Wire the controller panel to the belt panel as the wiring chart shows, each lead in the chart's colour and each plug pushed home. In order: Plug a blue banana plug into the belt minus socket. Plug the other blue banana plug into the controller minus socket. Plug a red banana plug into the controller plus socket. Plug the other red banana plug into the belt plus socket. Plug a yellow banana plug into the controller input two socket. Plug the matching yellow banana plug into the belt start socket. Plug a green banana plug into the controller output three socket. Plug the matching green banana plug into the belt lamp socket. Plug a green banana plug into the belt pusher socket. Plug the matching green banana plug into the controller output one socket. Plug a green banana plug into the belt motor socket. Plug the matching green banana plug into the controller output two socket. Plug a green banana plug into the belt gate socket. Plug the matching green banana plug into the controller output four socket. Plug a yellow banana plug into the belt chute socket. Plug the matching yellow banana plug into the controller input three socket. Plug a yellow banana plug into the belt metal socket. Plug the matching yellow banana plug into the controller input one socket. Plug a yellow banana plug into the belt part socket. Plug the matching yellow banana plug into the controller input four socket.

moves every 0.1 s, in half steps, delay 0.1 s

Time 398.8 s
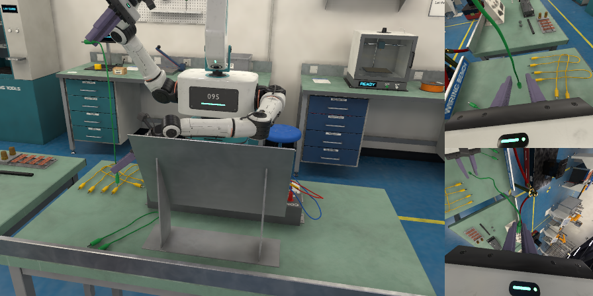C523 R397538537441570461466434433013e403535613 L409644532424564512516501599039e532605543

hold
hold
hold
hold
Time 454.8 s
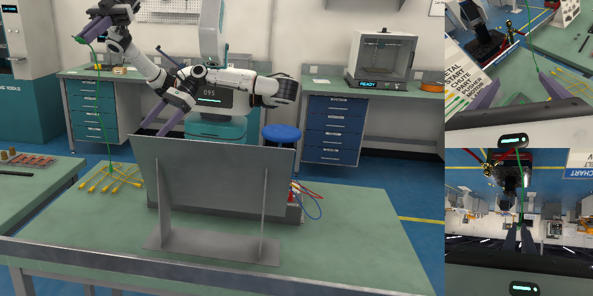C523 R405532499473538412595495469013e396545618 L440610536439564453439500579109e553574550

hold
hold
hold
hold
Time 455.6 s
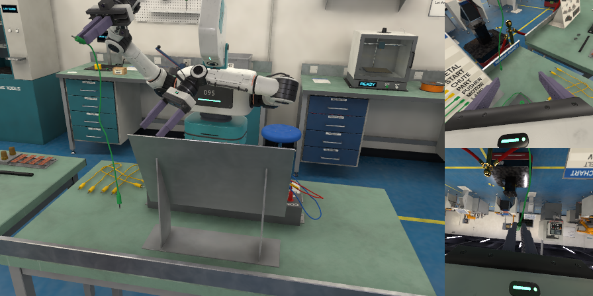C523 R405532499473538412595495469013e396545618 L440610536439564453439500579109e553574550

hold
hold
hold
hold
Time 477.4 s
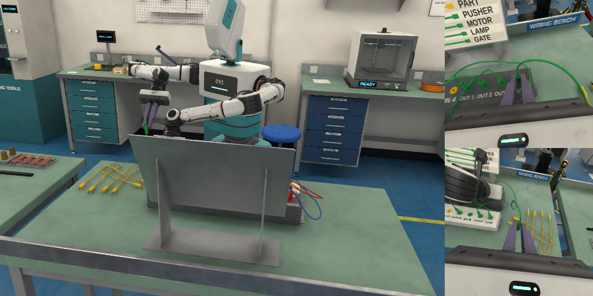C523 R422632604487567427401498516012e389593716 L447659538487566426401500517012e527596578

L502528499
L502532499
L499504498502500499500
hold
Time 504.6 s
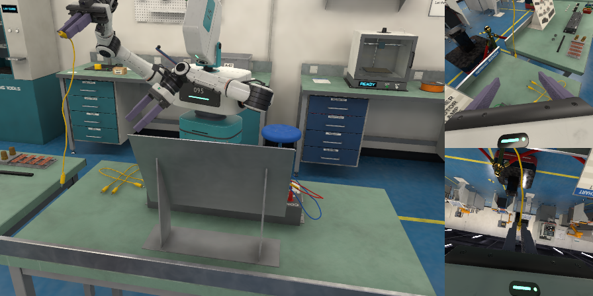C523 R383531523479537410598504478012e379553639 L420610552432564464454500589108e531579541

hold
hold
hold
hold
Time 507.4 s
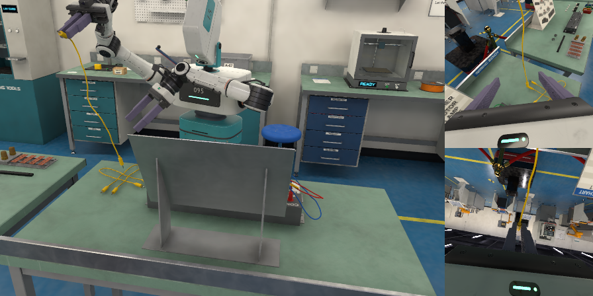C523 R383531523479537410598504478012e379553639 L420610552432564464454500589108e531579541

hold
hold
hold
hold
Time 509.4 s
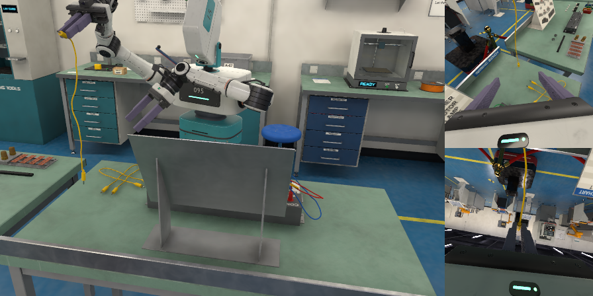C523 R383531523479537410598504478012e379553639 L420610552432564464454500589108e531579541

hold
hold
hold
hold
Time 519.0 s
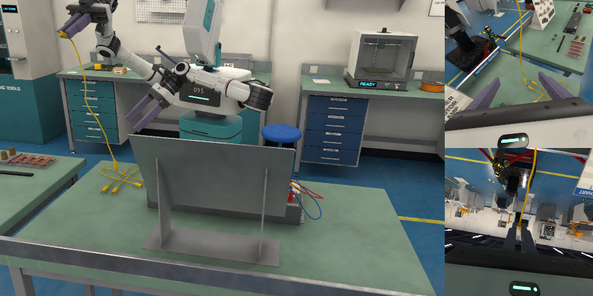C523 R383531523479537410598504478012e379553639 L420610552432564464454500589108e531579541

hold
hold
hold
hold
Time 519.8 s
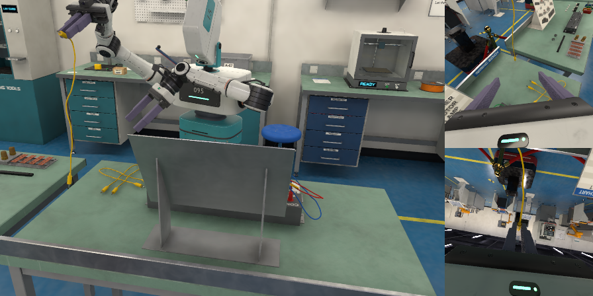C523 R383531523479537410598504478012e379553639 L420610552432564464454500589108e531579541

hold
hold
hold
L492486491500508500500
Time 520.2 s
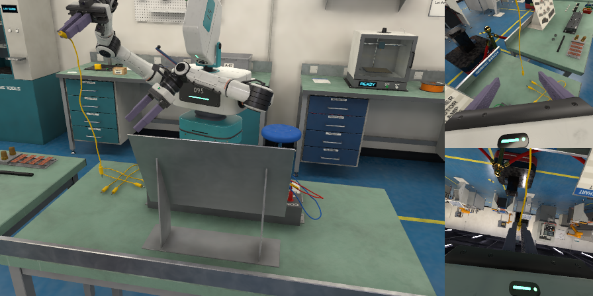C523 R383531523479537410598504478012e379553639 L420610552432564464454500589108e531579541

L479470479500516500500
L466450461500526500500
R500500500 L452432450500536500500
L440430449500538500500
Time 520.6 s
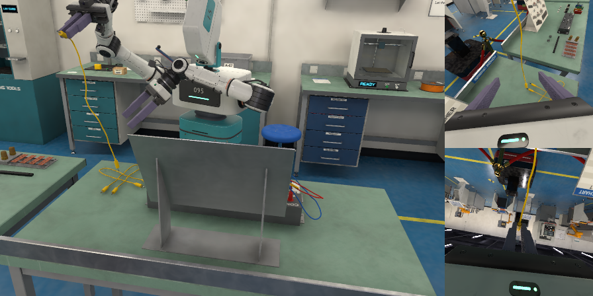C523 R383531523479537410598504478012e379553639 L415604548429564472464500593108e531579541

L430440454499532502500
L416462467499520502500
L406484479
L400496485498502501500
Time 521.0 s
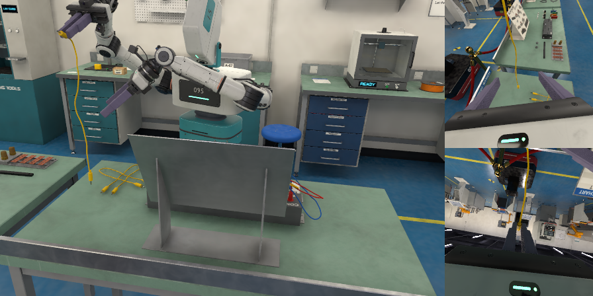C523 R384531523478537410598504478012e379553639 L400591538425565491487499599108e520579543

L403500490498500501460
L423504500498498501460
L447506511498498501460
L470508523
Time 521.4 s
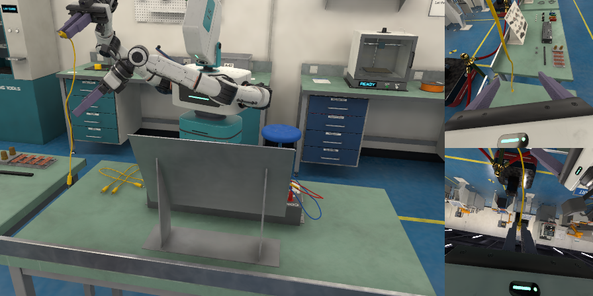C523 R383531523479537410598504478012e379553639 L381591536424565492488499599108e500577553

L489510532498498501500
L496512536498498501460
L496514534500500500460
L498526529501500498469
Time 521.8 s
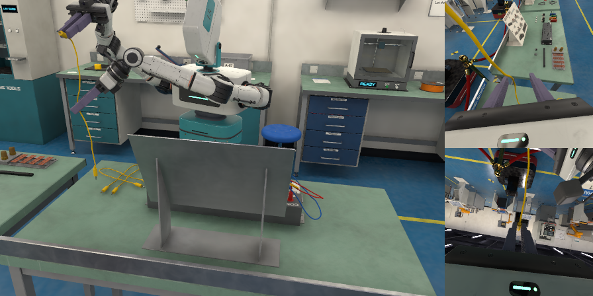C523 R384531523479537410598504478012e379553639 L376593542424564490487500599052e498577554

L500536521
L501546511
L503554503
L504558501
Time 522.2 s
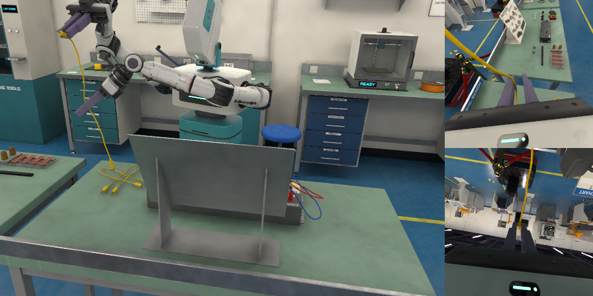C523 R383531523479537410598504478012e379553639 L376602547424565490487500599021e499582552

L504558501
L504558501
L504558501
L501558502
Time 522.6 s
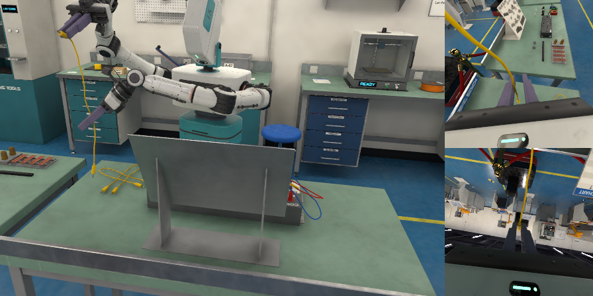C523 R383531523479537410598504478012e379553639 L377613547424565490487500599021e501586550

L502558501
L504556501
L504556501
L504558501
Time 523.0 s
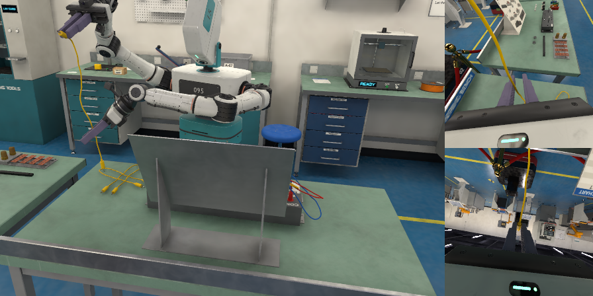C523 R383531523479537410598504478012e379553639 L377626547424564490487500599021e503593548

L502556501500500500518
L505554497
L506546493
L507534483
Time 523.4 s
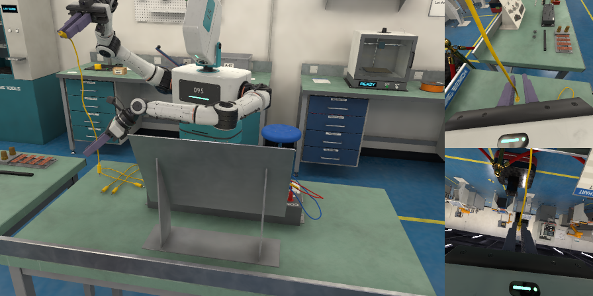C523 R383531523479537410598504478012e379553639 L378638548424565490487500599021e504599547

L507522475
L507510469
L507506469
L508504473
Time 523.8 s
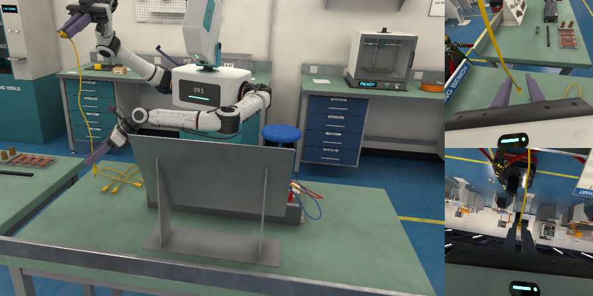C523 R383531523479537410598504478012e379553639 L380644543424565490487500599039e506602546

L507504477
L506502481
L505500483
L504500487
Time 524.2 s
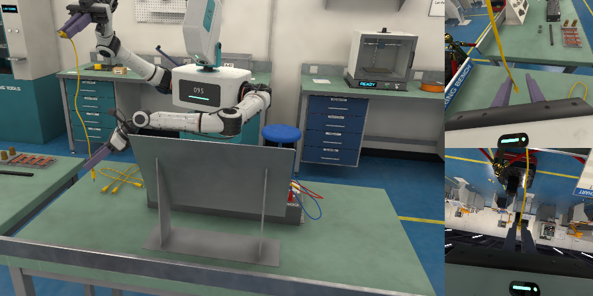C523 R383531523479537410598504478012e379553639 L381644537424565490487500599039e507603545

L503500490
hold
L501500498
hold
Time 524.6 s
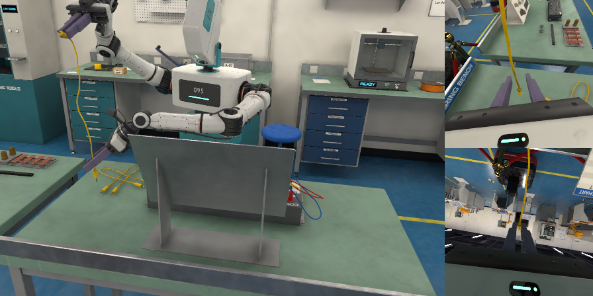C523 R383531523479537410598504478012e379553639 L382644535424565490487500599039e508604545

hold
hold
hold
hold
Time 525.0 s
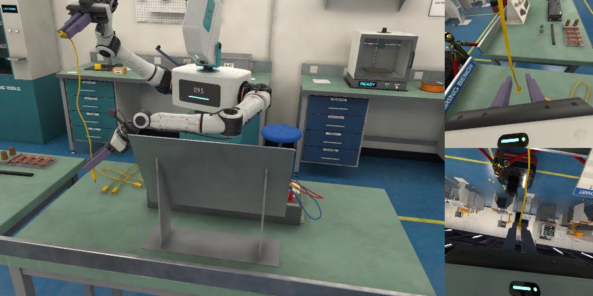C523 R383531523479537410598504478012e379553639 L382645535424565490487500599039e508604545

hold
hold
hold
hold
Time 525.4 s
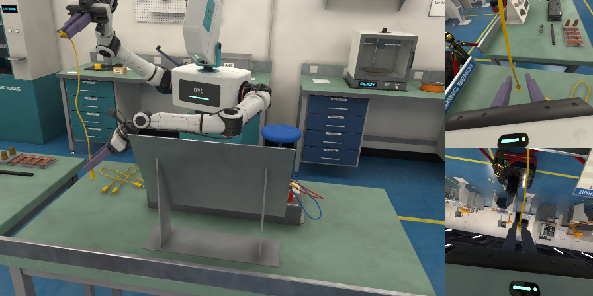C523 R383531523479537410598504478012e379553639 L382645535424565490487500599039e508604545

hold
hold
hold
hold
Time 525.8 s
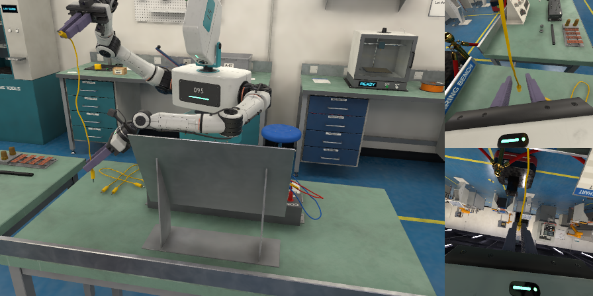C523 R383531523479537410598504478012e379553639 L382644535424565490487500599039e508604545

hold
Re507506496 L502502501500500500487
L504506501
L509512498
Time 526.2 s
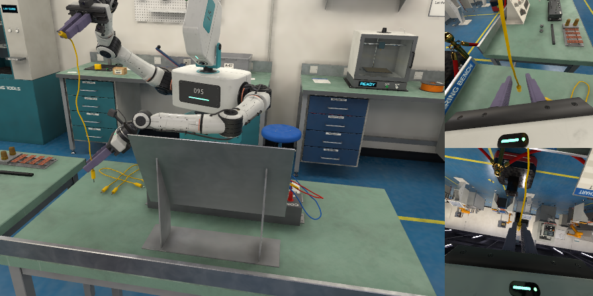C523 R383532523479537410598503478012e380554639 L382645535424565490487500599039e508604545

L513518498
L517528499
L515524500
L509518498502502501500
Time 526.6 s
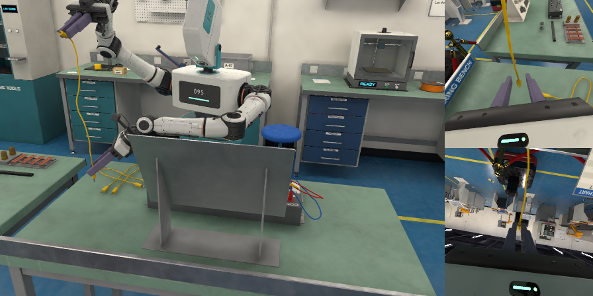C523 R384531523479537410598504478012e380554639 L385649535424565490487500599039e511607544

L504510499
L502502501500500500500
hold
L500500500500500500475
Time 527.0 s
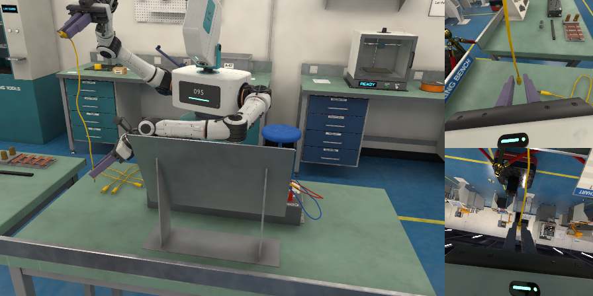C523 R383531523479537410598504478012e380554639 L386651535424564491488500599026e512608544

hold
hold
hold
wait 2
R490504514 L510490488
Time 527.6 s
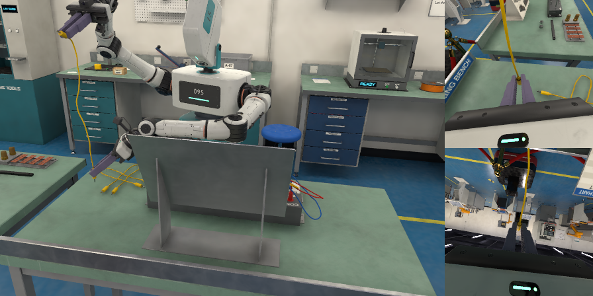C523 R383531523479537410598504478012e380554639 L386651535424564491488500599012e512608544

R477508529 L522478473
R458514550 L541462452
R443520567 L555448435
R436526575 L561442426
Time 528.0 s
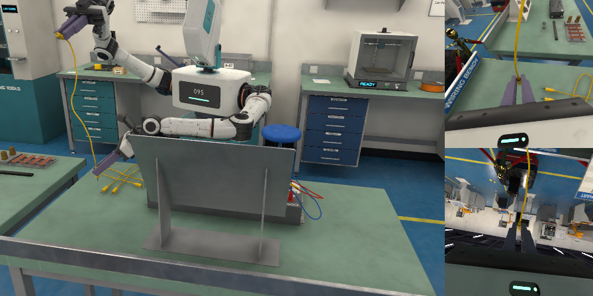C523 R377534531478536409597504478012e375557644 L393645527424564490487500599012e517606542

R437536573 L561442428
R447558560 L553446439
R457582546 L543452452
R463604533 L534460462
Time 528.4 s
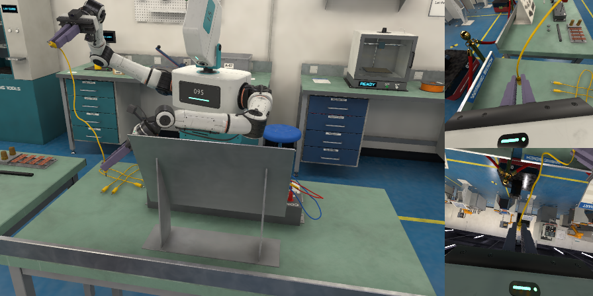C523 R363547546478536409598504478012e362570663 L406631512424564491488500599012e529601539

R467616526 L529462471
R472620523e482558568 L528464475
R474618524501500498500 L528464477500498500500
R483608522500504492500 L535470481500494500500
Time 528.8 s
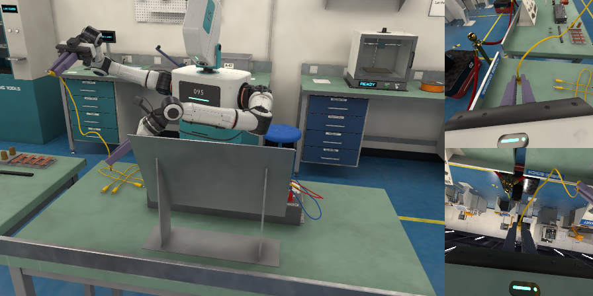C523 R357569551478536409597504478012e358581674 L412624507424564491488500599012e531599538

R495596517501508484500 L545478488501486498500
R516570509497514468500 L568492503502470494500
R536548504495520455500 L588508520503454490500
R548534501494524448500 L603518532504444493500
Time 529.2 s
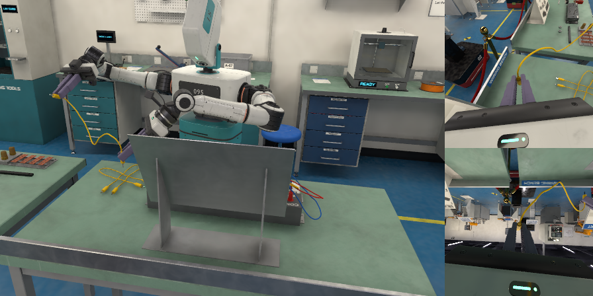C523 R358588554478539411594485470012e358589682 L424621506428566478471500596012e541595538

R550530500494526444500 L612522537504438493500
R551530498494528442500 L616524538501434496500
R551530498494530444500 L613524540499434498500
R551530498492530443500 L612522539496436501500
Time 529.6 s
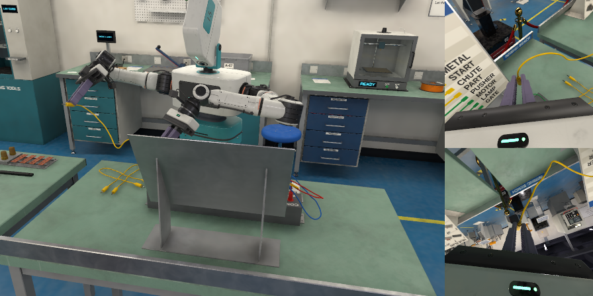C523 R369594554477544413572448454012e357589679 L449625514447568449431500572012e557591540

R550530500492530443500e499492475 L606518535495440503500e505488504
R550530500491532445500 L582512526495454503500
R550528500491532445500 L553508518498468501500
R551530498491532445500 L527506508498484499500
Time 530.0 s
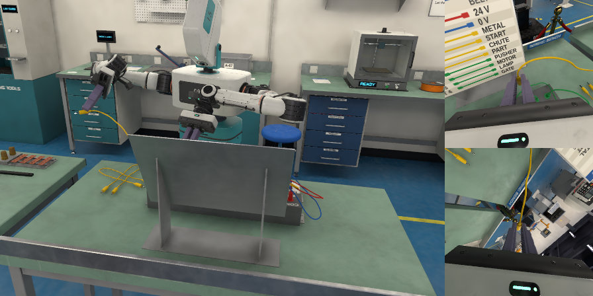C523 R381602554476549416527421445012e357588671 L469628522469564429408499539012e560589541

R551530498491534445500 L508504502
R551530498490534447500
R552530499490534447500
R552530501492536448500e506496450
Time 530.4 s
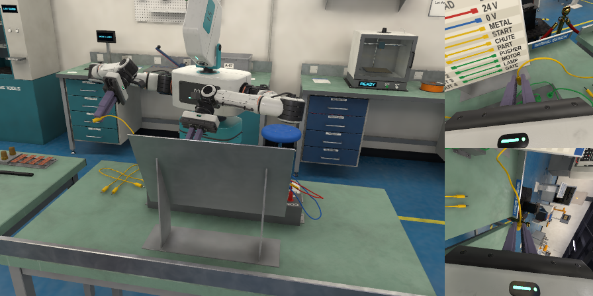C523 R391607554475553419485415449012e357588663 L470629522471564428407500537012e559589541

R550530500492538450500e510496445
R551530498490538449500e512502443
R551530498490538449500
R550528500490538449500
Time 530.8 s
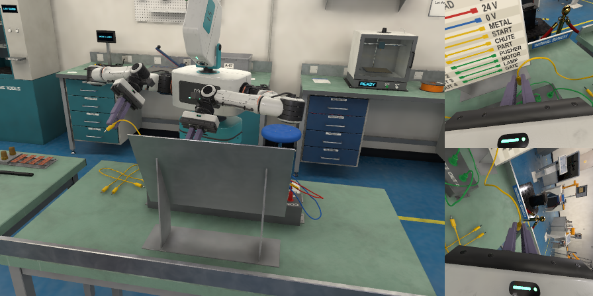C523 R402614554474558423441427465012e359588651 L470629522471564429407500537012e559589541

R552530501489540451500
R552530499489540451500
R551528498491540452500
R550528500491542452500
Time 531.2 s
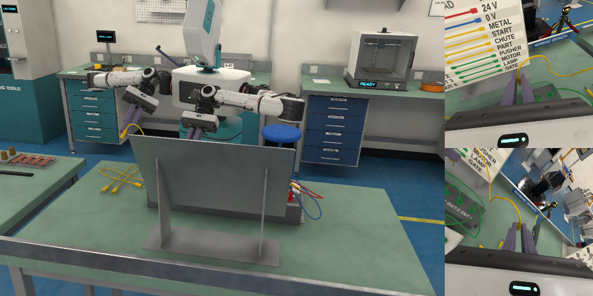C523 R414620554474562426412453492012e364591638 L470629522471564429407500537012e559589541

R550530500489542453500
R550530500488542455500e536506448
R546526499491540460500e531480457
R535520500494530469500e525472472
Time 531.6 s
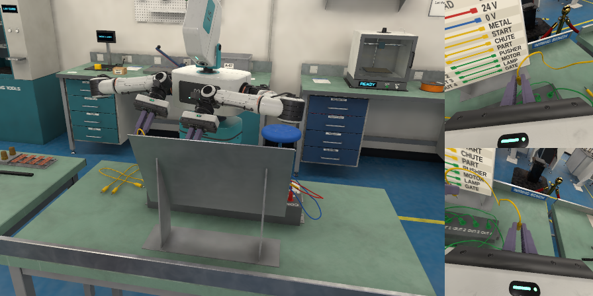C523 R426627554473566430405490528012e373594623 L470629522471564428407500537012e559589541

R523514500496520478500e515488484
R510506501497510489500
R504502501499502496500
hold
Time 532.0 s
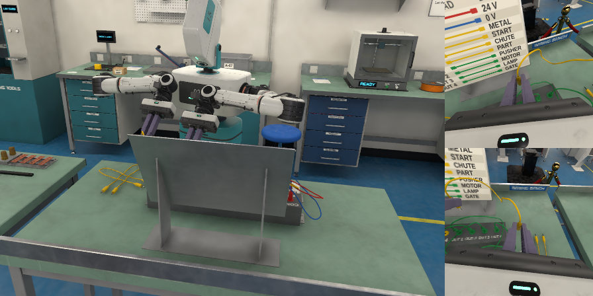C523 R429629554473568432407500537012e375592621 L470629522471564429407500537012e559589541

R500500500
hold
hold
B498500501
B490500510
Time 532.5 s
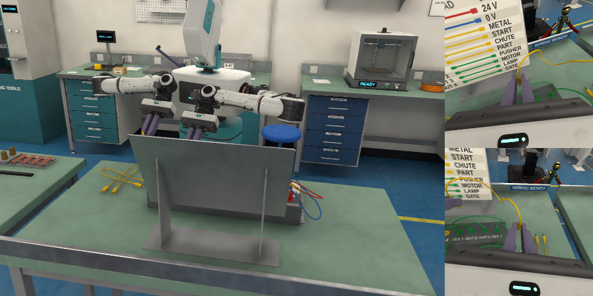C523 R429629554473568432407500537012e375592621 L470629522471564429407500537012e559589541

B476500525
B461499541
R505496504 L507496504 B451498550
B450497552
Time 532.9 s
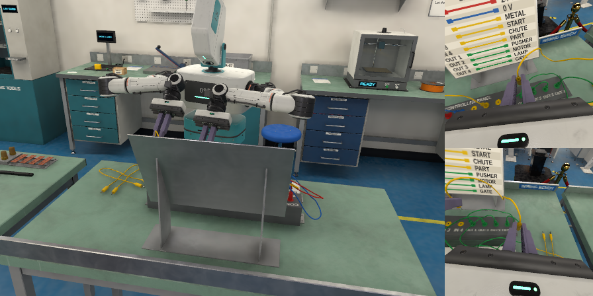C523 R447629561481568429403500526012e386592622 L492629534479564426404500527012e578589563

R500500500 L499500502500498500500 B456498546
B469499533
L497502497 B485499516
R497502497 L495502494
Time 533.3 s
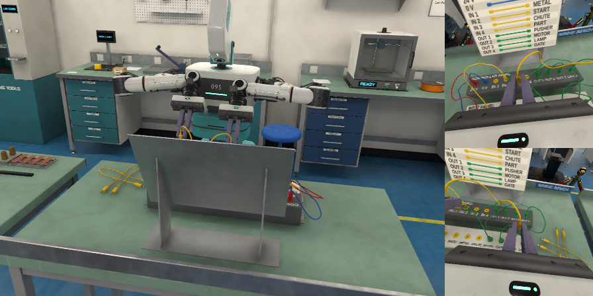C523 R463629571488567427401500516012e396592624 L510629548487563424401499516012e591589583

hold
hold
hold
hold
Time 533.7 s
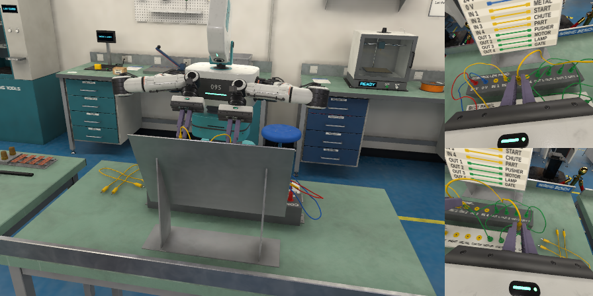C523 R462629570488568427401500516012e395592624 L509629547488564424401500516012e591589584

hold
hold
hold
hold
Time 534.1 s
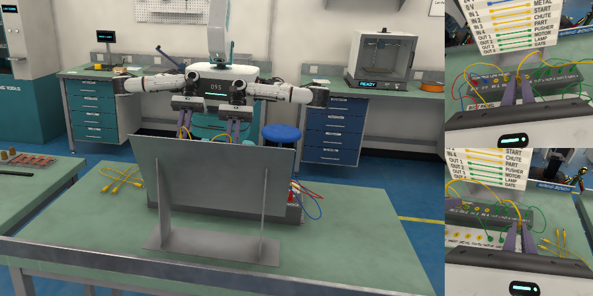C523 R462629570488568427401500516012e396592624 L509629547488564424401499516012e591589584

R500508500 L501504484
R500514500 L501512461
R500518500 L503524434
R498516499 L503536420
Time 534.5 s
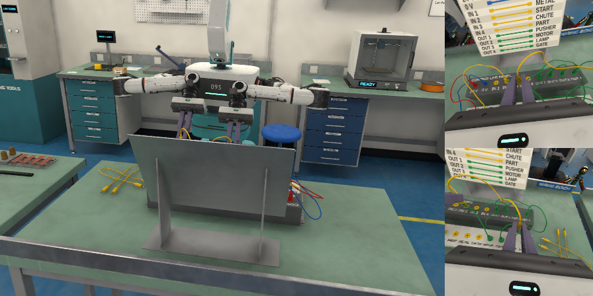C523 R462631570488568427401500516012e396593624 L510631541488564424401500516012e592590584

R498510499 L504552424
R500504500 L503564440
L502566465e506526500
L503562484
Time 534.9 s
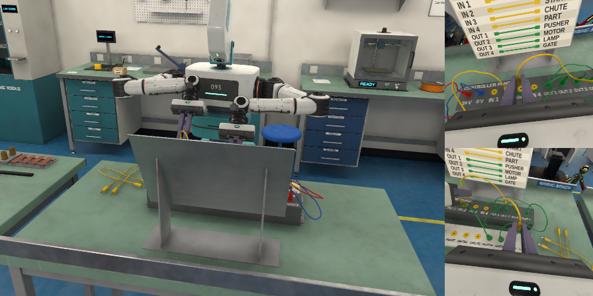C523 R462633570488568427401500516012e395595624 L511643527488564424401500515012e593597584

L501548496
L500534500
L498518499
L500510500
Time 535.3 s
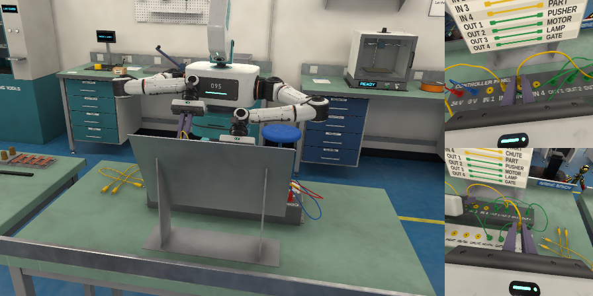C523 R462633570488568427401500516012e395594624 L511652525488564424401500516012e593601584

hold
L500500500
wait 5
L499498498
hold
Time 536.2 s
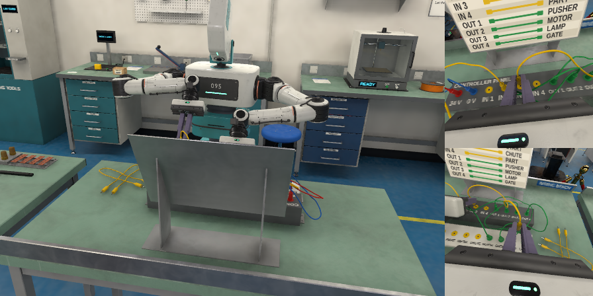C523 R462633570488568427401500516012e395594624 L511653525488564424401500516012e593602584

L500500500
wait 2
L501502498
L501504498
L501506498
